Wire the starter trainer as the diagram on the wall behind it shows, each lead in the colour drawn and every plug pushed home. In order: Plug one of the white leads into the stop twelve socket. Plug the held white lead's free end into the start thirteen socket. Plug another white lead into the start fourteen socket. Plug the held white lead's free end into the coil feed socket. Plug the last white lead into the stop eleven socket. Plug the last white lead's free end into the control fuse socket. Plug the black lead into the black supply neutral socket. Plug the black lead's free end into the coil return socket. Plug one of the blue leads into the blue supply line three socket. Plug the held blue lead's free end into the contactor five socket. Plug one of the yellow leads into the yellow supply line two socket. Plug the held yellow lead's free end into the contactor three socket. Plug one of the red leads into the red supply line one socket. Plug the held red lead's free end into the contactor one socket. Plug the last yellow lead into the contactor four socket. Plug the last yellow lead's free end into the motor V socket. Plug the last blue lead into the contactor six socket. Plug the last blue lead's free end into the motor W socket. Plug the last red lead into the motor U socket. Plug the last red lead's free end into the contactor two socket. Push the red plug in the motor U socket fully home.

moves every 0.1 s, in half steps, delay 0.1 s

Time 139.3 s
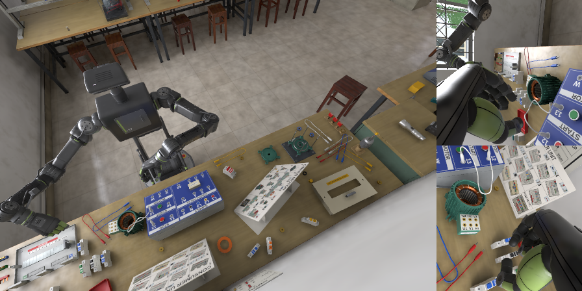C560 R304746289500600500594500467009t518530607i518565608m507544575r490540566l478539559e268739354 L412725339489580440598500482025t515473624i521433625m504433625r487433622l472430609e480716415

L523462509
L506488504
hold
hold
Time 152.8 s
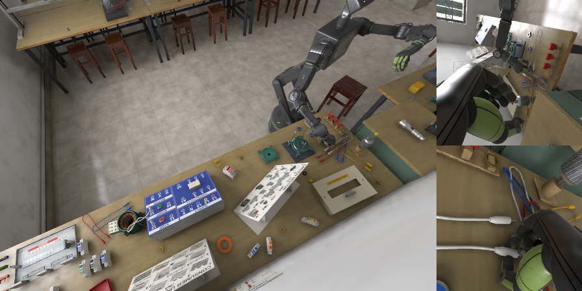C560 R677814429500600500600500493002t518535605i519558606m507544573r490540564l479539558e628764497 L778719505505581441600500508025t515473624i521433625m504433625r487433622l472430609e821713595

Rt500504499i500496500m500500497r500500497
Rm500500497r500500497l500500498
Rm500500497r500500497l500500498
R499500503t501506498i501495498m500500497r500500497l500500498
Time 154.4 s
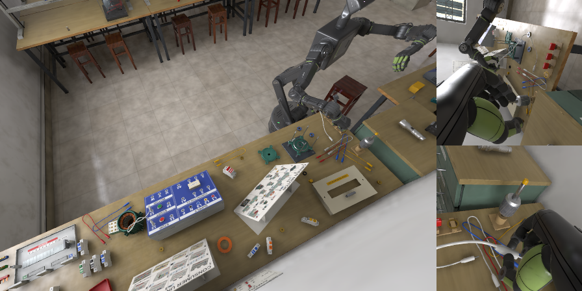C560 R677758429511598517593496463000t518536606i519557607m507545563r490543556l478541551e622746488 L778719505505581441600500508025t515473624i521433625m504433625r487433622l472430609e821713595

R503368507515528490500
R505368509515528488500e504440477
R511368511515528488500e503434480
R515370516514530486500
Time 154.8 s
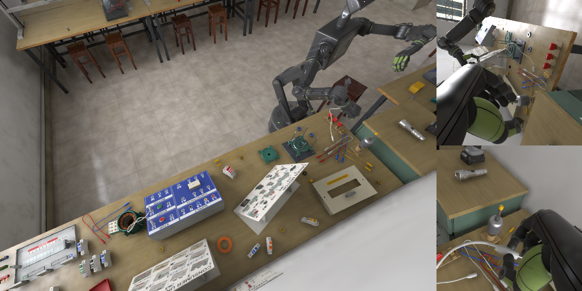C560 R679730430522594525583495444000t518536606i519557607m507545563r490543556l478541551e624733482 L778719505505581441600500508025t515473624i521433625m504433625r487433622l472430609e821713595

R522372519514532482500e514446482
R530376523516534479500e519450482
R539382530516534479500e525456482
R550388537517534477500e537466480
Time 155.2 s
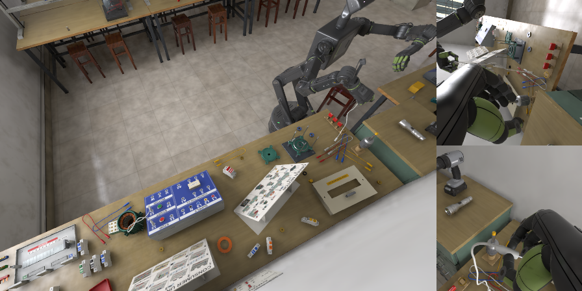C560 R685700434542587527564494423000t518536606i519557607m507545563r490543556l478541551e628719477 L778719505505581441600500508025t515473624i521433625m504433625r487433622l472430609e821714595

R561396543515532473500e542474480
R572406548515530471500e540478483
R583420554515528471500
R591430560513526472500
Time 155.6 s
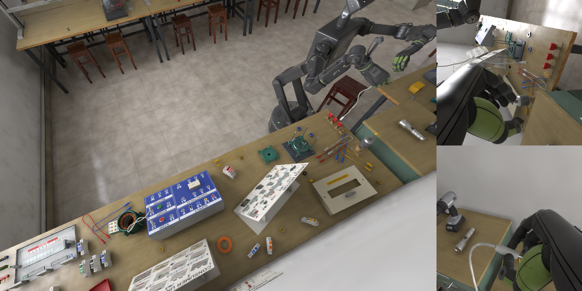C560 R700678442563574523542492410000t518536606i519557607m507545563r490543556l478541551e637714473 L778719505505581441600500508025t515473624i521433625m504433625r487433622l472430609e821713595

R596442562513522472500
R601450564512520470500
R606460565511516472500
R606464567512514474500
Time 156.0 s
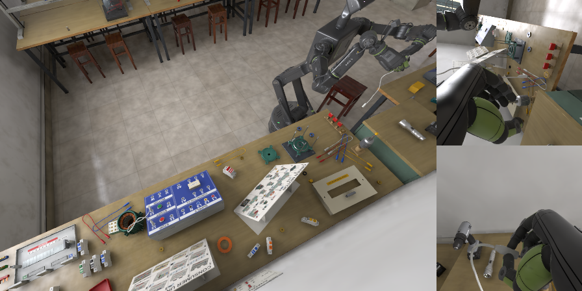C560 R722666455580557517525493403000t518536606i519557607m507545563r490543556l478541551e650711470 L778719505505581441600500508025t515473624i521433625m504433625r487433622l472430609e821713595

R607470568510512475500
R609474568508510476500
R611478567508510476500
R611480567509508477500
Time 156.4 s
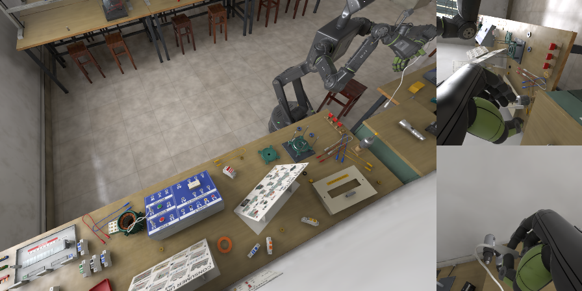C560 R746660468591540513516496401000t518536606i519557607m507545563r490543556l478541551e669708470 L778719505505581441600500508025t515473624i521433625m504433625r487433622l472430609e821713595

R612484569509508477500
R603484564507508478500
R563490542503504486500
R519494516
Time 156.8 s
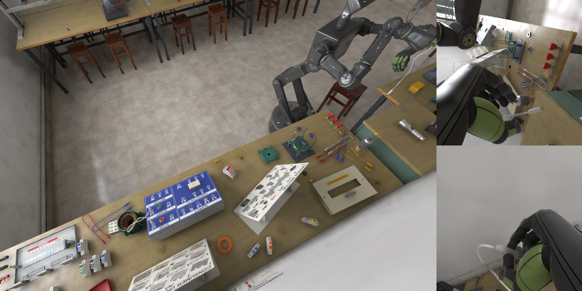C560 R769656482596525509510500400000t518536606i519557607m507545563r490543556l478541551e687706474 L778719505505581441600500508025t515473624i521433625m504433625r487433622l472430609e821713595

hold
R493498498
hold
hold
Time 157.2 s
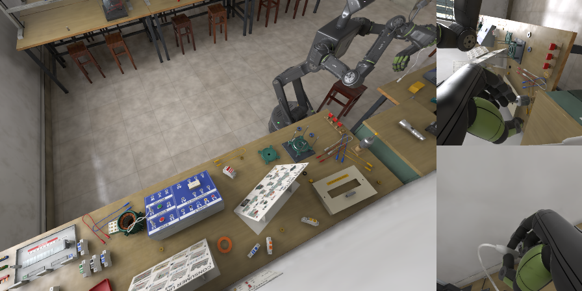C560 R769656482597524509509500400000t518536606i519557607m507545563r490543556l478541551e687706474 L778719505505581441600500508025t515473624i521433625m504433625r487433622l472430609e821713595

R499500503
R498502501
hold
hold
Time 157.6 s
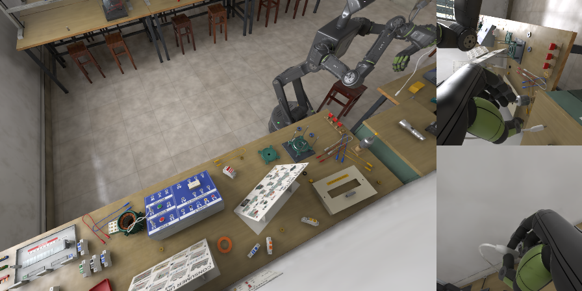C560 R769656482597524509509500400000t518536606i519557607m507545563r490543556l478541551e687706474 L778719506505581441600500508025t515473624i521433625m504433625r487433622l472430609e821713595

hold
hold
hold
hold
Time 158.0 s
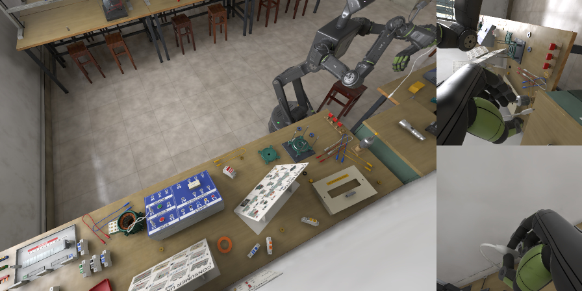C560 R769656482597524509509500400000t518536606i519557607m507545563r490543556l478541551e687706474 L778719505505581441600500508025t515473624i521433625m504433625r487433622l472430609e821713595

hold
hold
hold
hold
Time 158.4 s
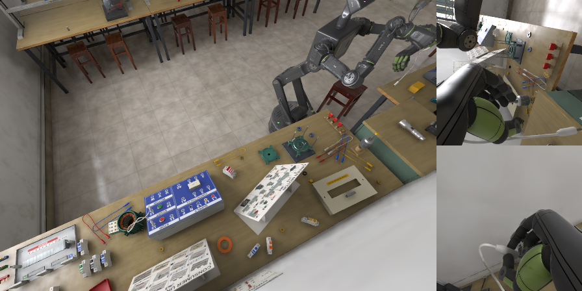C560 R769656482597524509509500400000t518536606i519557607m507545563r490543556l478541551e687706474 L778719505505581441600500508025t515473624i521433625m504433625r487433622l472430609e821713595

hold
hold
hold
hold
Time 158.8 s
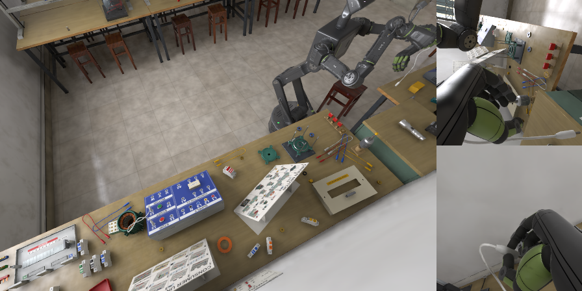C560 R769656482597524509509500400000t518536606i519557607m507545563r490543556l478541551e687706474 L778719505505581441600500508025t515473624i521433625m504433625r487433622l472430609e821713595

hold
B499496500
B497491499
B495484498
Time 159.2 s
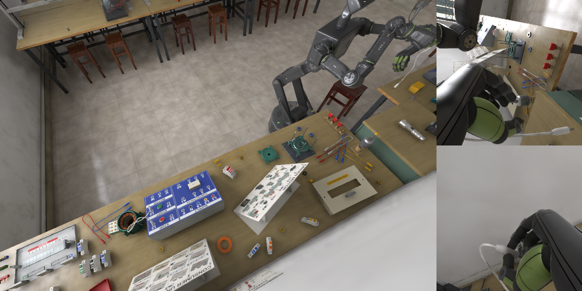C560 R769656482597525509509499400000t518536606i519557607m507545563r490543556l478541551e685706473 L778719505504581441600501508025t515473624i521433625m504433625r487433622l472430609e819713594

B494478497
B492472497
R493498498502500499500 B490466496
B489461496
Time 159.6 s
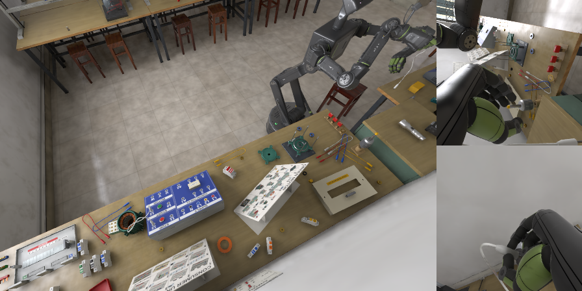C560 R758656477597524508509500400000t518536606i519557607m507545563r490543556l478541551e673706468 L767719500504581441600500507025t515473624i521433625m504433625r487433622l472430609e808713588

B488456495
B486451495
B484447494
B483443494
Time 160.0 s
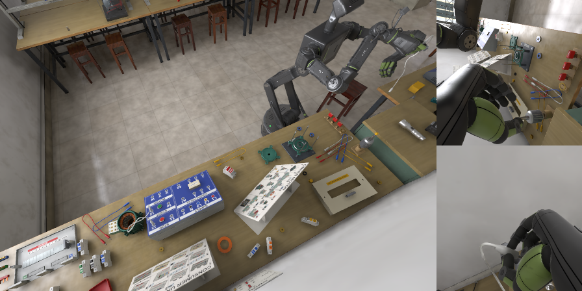C560 R738656468597524507507500400000t518536606i519557607m507545563r490543556l478541551e651706460 L747719491503581441600500506025t515473624i521433625m504433625r487433622l472430609e789713577

B483440493
B482437493
R497498499 B481435493
B480433493
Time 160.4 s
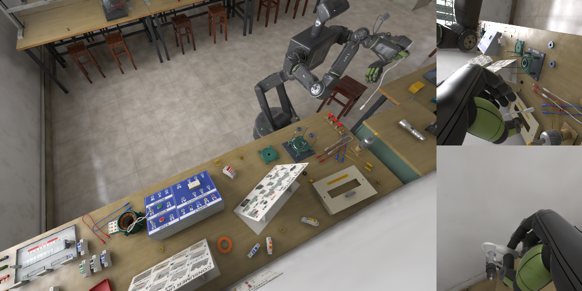C560 R710656456597524505505500400000t518536606i519557607m507545563r490543556l478541551e623706450 L720719479502581441600500504025t515473624i521433625m504433625r487433622l472430609e763713564

B480432492
B480432492
B480432493
B480432493
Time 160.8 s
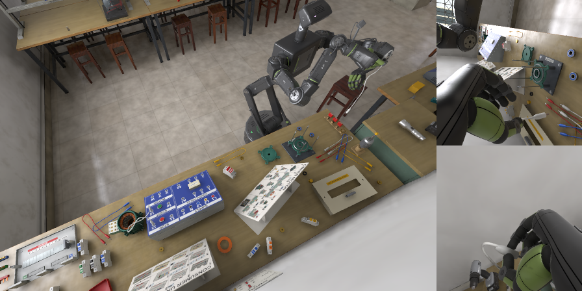C560 R679656443597524503503500400000t518536606i519557607m507545563r490543556l478541551e592706439 L689719466501581441600500501025t515473624i521433625m504433625r487433622l472430609e734713551

B481433493
B481436493
Rt500509496i502489494 B482438493
B483441493
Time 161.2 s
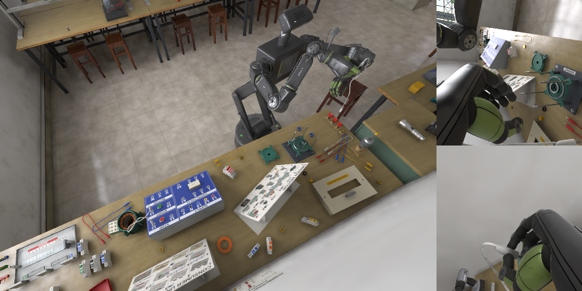C560 R648656431597524501501500400000t518536606i519557607m507545563r490543556l478541551e562706430 L659719454500581441600500499025t515473624i521433625m504433625r487433622l472430609e707713538

B484444494
B485448494
B486453495
B488458495
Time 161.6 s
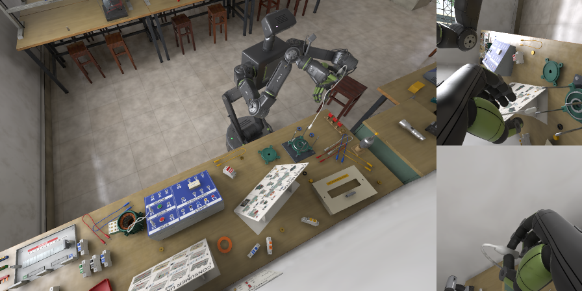C560 R623656422597524499499500400000t517536606i519557608m507545563r490543556l478541551e538706422 L634719445498581441600500497025t515473624i521433625m504433625r487433622l472430609e684713528

B489462496
B491468496
B492474497
B494480498
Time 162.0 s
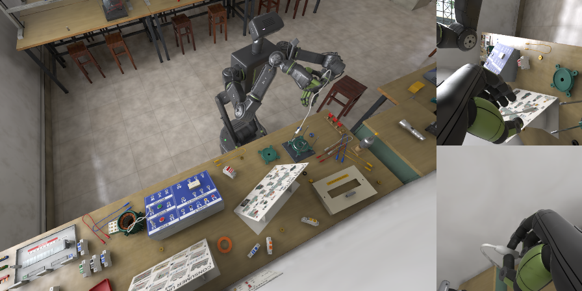C560 R606656417597524498498500400000t517536606i519557608m507545563r490543556l478541551e523706418 L618719439498581441600500496025t515473624i521433625m504433625r487433622l472430609e670713522

B496486499
B498492499
B499496499
B499495499
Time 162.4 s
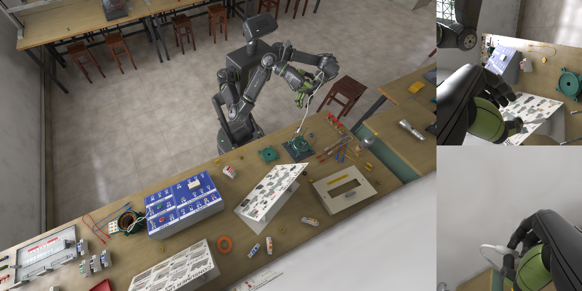C560 R601656415597524497497500400000t517536606i519557608m507545563r490543556l478541551e518706417 L613719437498581441600500496025t515473624i521433625m504433625r487433622l472430609e666713521

B499491499
B498484498
B497478497
B496472497
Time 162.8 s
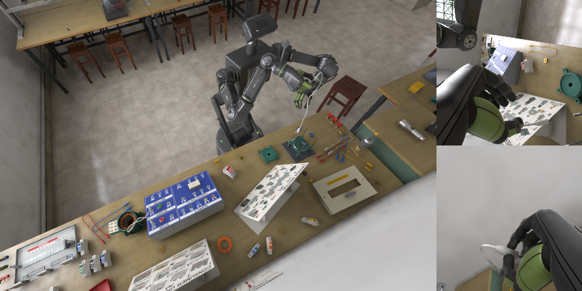C560 R597656413597525497497500400000t517536606i519557608m507545563r490543556l478541551e511706414 L609719435497581441600501495025t515473624i521433625m504433625r487433622l472430609e660713517

B495467496
B494462495
B494457494
B493453494
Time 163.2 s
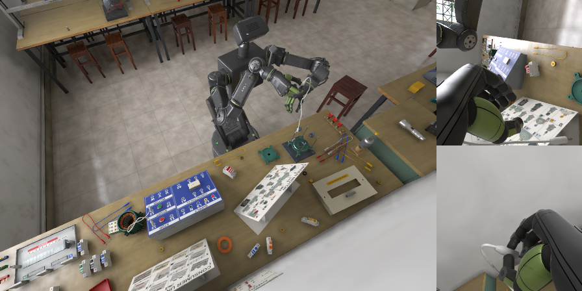C560 R581656406597524496495500400000t517536606i519557608m507545563r490543556l478541551e495706408 L593719428496581441600500494025t515473624i521433625m504433625r487433622l472430609e645713509

B493449494
B492445493
B491442492
B491439492
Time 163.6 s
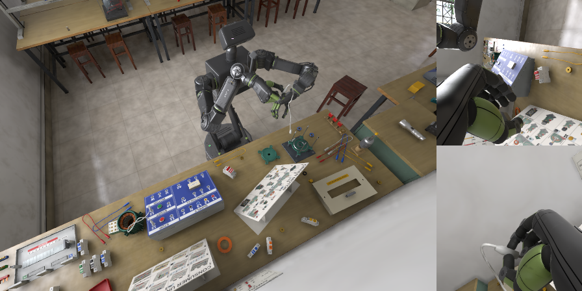C560 R558656396597524494493500400000t517536606i519557608m507545563r490543556l478541551e471706399 L571719417495581441600500492025t515473624i521433625m504433625r487433622l472430609e624713497

B491436492
B490434492
B490433491
B490432491
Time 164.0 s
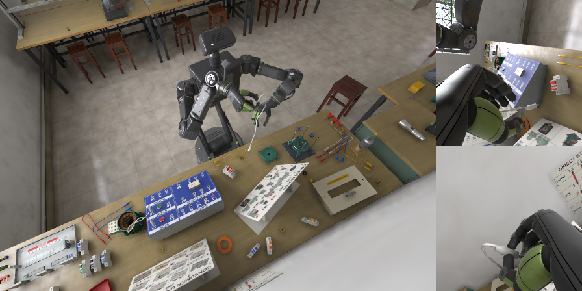C560 R529656384597524491491500400000t517536606i519557608m507545563r490543556l478541551e442706389 L542719405494581441599500490025t515473624i521433625m504433625r487433622l472430609e597713483

B490431491
B490431491
B490432491
Rt502509496i502490493 B490433491
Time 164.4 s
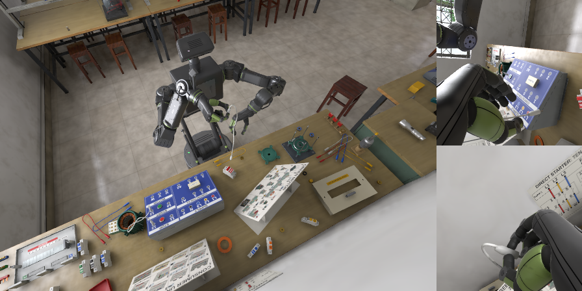C560 R497656372596524489488500401000t517536606i519557608m507545563r490543556l478541551e411706380 L511719393492581442599500487025t515473624i521433625m504433625r487433622l472430609e568713469

B490435492
B491437492
B491439492
B491442492
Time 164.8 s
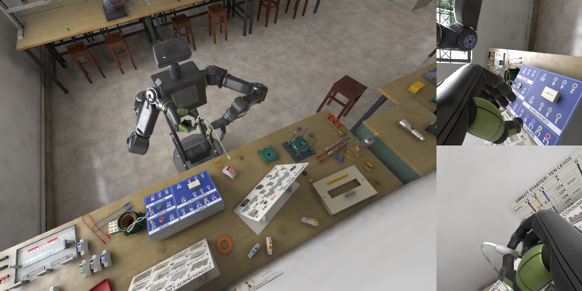C560 R468656361596524486486500401000t518536606i519556607m507545563r490543556l478541551e382706372 L482719382491581442599500484025t515473624i521433625m504433625r487433622l472430609e541713457

B492445493
B493449494
B493453494
B494458494
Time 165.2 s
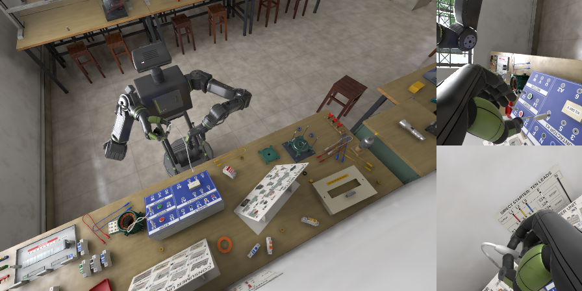C560 R443656353596524484484500401000t518536606i519556607m507545563r490543556l478541551e359706365 L457719373490581442598500482025t515473624i521433625m504433625r487433622l472430609e519713448

B495463495
B495468496
B496473497
B497478497
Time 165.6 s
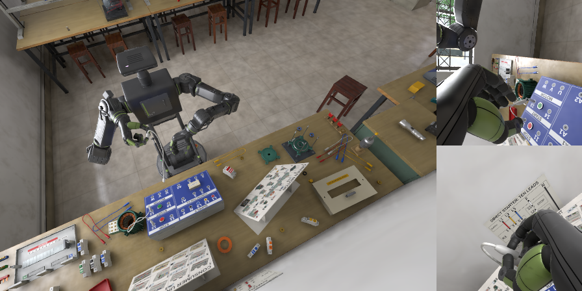C560 R426656347596524483482500402000t518536606i519556607m507545563r490543556l478541551e343706362 L441719368489581442598500481025t515473624i521433625m504433625r487433622l472430609e505713442

B498484498
B498490499
hold
hold
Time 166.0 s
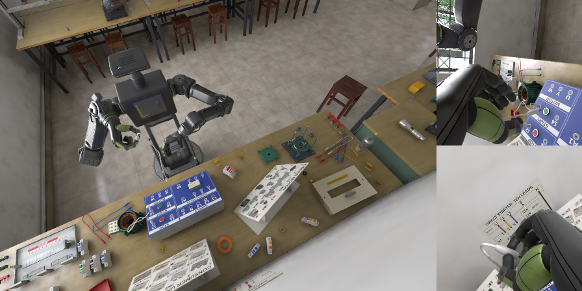C560 R419656346595524483482500402000t518536606i519556607m507545563r490543556l478541551e338706361 L435719366489581442598500480025t515473624i521433625m504433625r487433622l472430609e501713440

hold
hold
hold
hold
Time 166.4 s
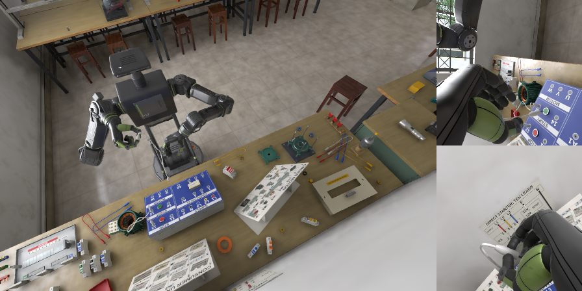C560 R420656346595524483482500402000t518536606i519556607m507545563r490543556l478541551e338706361 L436719366488581442598500481025t515473624i521433625m504433625r487433622l472430609e501713440

hold
hold
hold
hold
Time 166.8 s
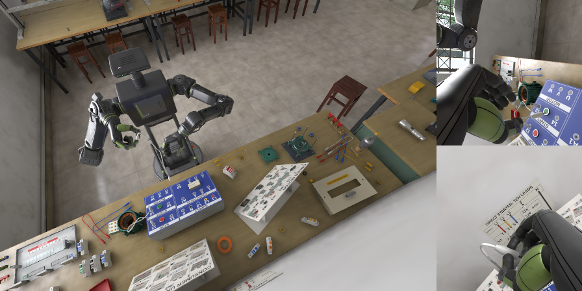C560 R420656346595524483482500402000t518536606i519556607m507545563r490543556l478541551e338706361 L435719366488581442598500480025t515473624i521433625m504433625r487433622l472430609e501713440

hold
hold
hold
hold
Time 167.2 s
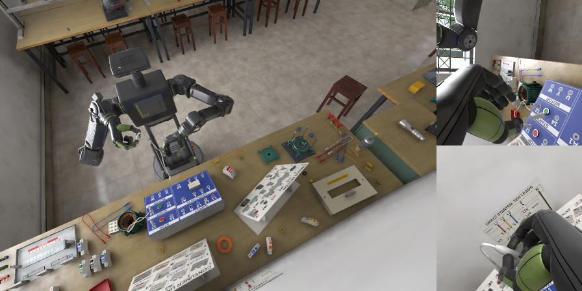C560 R420656346595524483482500402000t518536606i519556607m507545563r490543556l478541551e338706361 L435719366488581442598500480025t515473624i521433625m504433625r487433622l472430609e501713440

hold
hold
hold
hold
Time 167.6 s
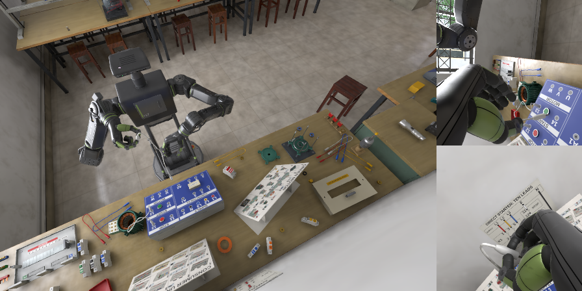C560 R420656346595524483482500402000t518536606i519556607m507545563r490543556l478541551e338706361 L435719366488581442598500480025t515473624i521433625m504433625r487433622l472430609e501713440

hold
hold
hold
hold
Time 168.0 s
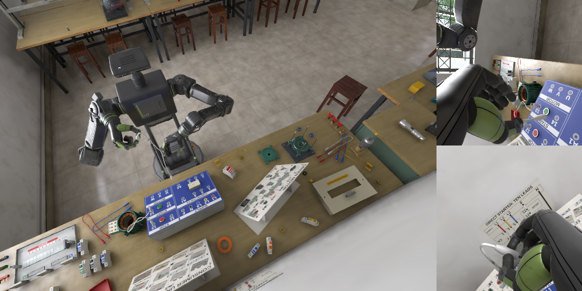C560 R420656346595524483482500402000t518536606i519556607m507545563r490543556l478541551e338706361 L435719366488581442598500480025t515473624i521433625m504433625r487433622l472430609e501713440

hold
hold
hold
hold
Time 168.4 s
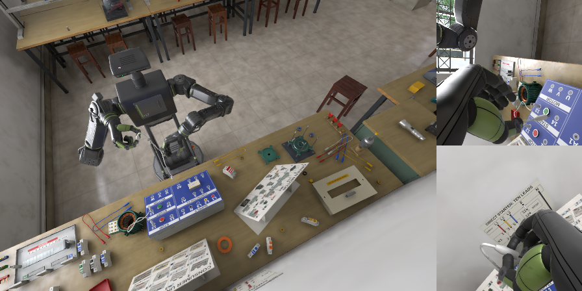C560 R420656346595524483482500402000t518536606i519556607m507545563r490543556l478541551e338706361 L435719366488581442598500480025t515473624i521433625m504433625r487433622l472430609e501713440

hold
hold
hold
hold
